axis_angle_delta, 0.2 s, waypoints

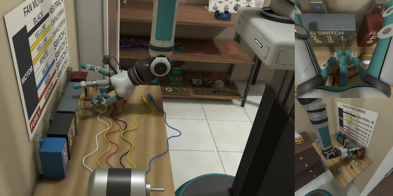R 627 58 44, 82 1 -57, -45 -60 -66, 83, tips 0 -119 127, 112 -36 129, 6 6 146, 12 -17 93, -7 -4 146. Base. Camera 492 847 556, -4 -85 -53, -100 1 7

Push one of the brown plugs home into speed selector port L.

position: 0.8 0.0 0.4; rotation: 0.05 -0.82 0.57 1.2; gripper: 8.7; thumb: 0.0 0.0 0.0; index: 0.0 0.0 0.0; middle: 0.3 0.5 0.1; ring: 0.1 0.0 0.1; little: -0.6 -0.1 0.1
base: 0.0 0.0 0.0
